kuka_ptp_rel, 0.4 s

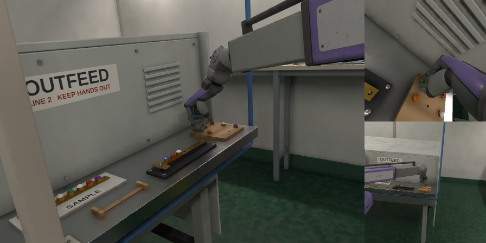R joints 35 81 246 23 -54 -43, 742 -397 27, -4 0 -100, 100 -1 -4, 0, tips 15 36 122, 16 63 122, 6 35 84, -8 31 76, -18 32 68. Torso joints 622. Base. Camera 245 286 294, 61 -74 -28, -79 -61 -9

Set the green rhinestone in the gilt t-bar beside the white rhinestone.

PTP_REL {A1 -0.21, A2 1.31, A3 -7.0, A4 -0.47, A5 -1.12, A6 0.87}
GRIP(0.2)
